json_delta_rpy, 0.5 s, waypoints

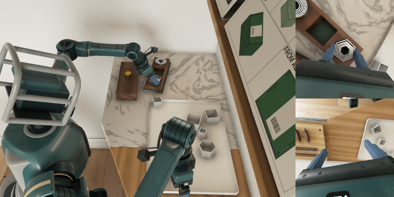R 370 -301 247, 0 0 -100, 0 100 0, 110. L 534 427 49, 50 2 -86, 5 -100 1, 53. Base. Camera 162 -763 986, 21 73 -65, 96 -27 0

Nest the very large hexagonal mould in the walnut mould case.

{"right": {"position": {"x": 0.5, "y": 0.2, "z": -0.1}}, "left": {"position": {"x": 0.7, "y": -2.7, "z": 20.2}, "rotation": {"roll": -0.3, "pitch": 0.1, "yaw": -0.6}, "grip": 0.64}, "base": {"forward": 0.0, "left": -0.1, "turn_left": 0.0}}
